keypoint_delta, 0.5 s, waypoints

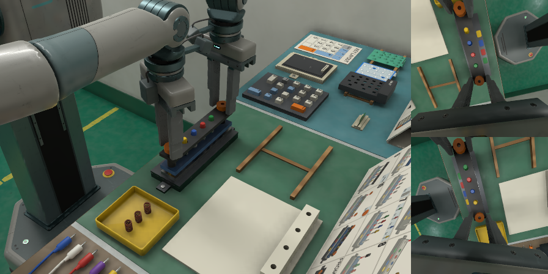R -69 525 616, 0 100 0, 51 1 -86, 38. L 40 526 765, 0 100 0, -74 0 67, 38. Base. Camera 622, 0 63 77, 100 0 0

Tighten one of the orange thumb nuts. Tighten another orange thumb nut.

R500500500520501468481500533 L500500500528500475472499525 B500500500
